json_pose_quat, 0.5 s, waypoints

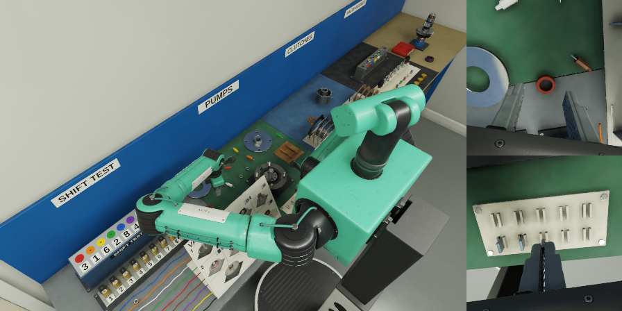R 277 -162 70, 0 0 -100, 11 -99 0, 3. L 545 133 140, 0 0 -100, -94 34 0, 45. Base. Camera -68 572 1273, 47 -42 -77, -69 -73 -2
{"right": {"position": [0.277, -0.162, 0.070], "rotation": [0.000, 0.999, 0.053, 0.000], "gripper": 0.003}, "left": {"position": [0.545, 0.133, 0.140], "rotation": [0.002, -0.574, 0.819, 0.000], "gripper": 0.045}, "base": [0.000, 0.000, 0.000]}

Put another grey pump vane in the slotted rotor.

{"right": {"position": [0.353, -0.168, 0.134], "rotation": [0.000, 0.937, 0.349, 0.001], "gripper": 0.000}, "left": {"position": [0.546, 0.133, 0.140]}}
